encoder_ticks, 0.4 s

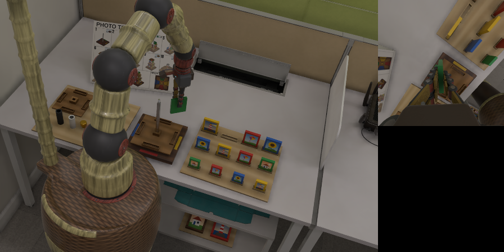R joints -10 17 47 81 0 35 47, 585 99 179, 0 0 -100, -60 -80 0, 11. Torso joints 315. Base. Camera -556 -586 1454, 60 33 -73, 56 -82 9
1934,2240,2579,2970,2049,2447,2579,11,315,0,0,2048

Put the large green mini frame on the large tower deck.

1877,2240,2589,2982,2045,2424,2968,0,315,0,0,2048
